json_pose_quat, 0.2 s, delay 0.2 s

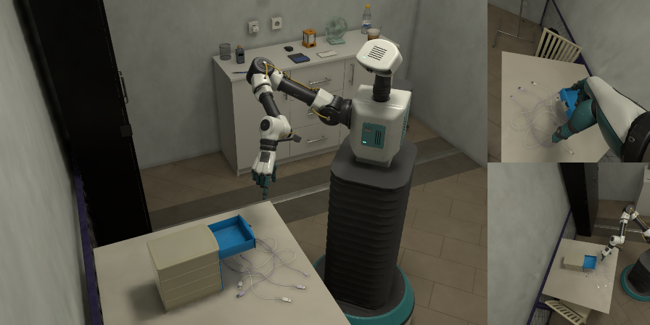R 449 -291 335, 6 6 -100, 99 9 6, 72, tips 15 -12 123, 15 105 124, 6 44 74, -10 40 67, -22 39 60. Camera 1717 260 1415, -73 -37 -57, -42 90 -5
{"arm": {"position": [0.449, -0.291, 0.335], "rotation": [0.001, 0.674, 0.738, 0.042], "gripper": 0.072, "thumb": [0.015, -0.012, 0.123], "index": [0.015, 0.105, 0.124], "middle": [0.006, 0.044, 0.074], "ring": [-0.010, 0.040, 0.067], "little": [-0.022, 0.039, 0.060]}}

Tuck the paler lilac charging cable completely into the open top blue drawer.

{"arm": {"position": [0.450, -0.307, 0.298], "rotation": [0.001, 0.669, 0.741, 0.060], "index": [0.016, 0.106, 0.124], "little": [-0.021, 0.039, 0.060]}}
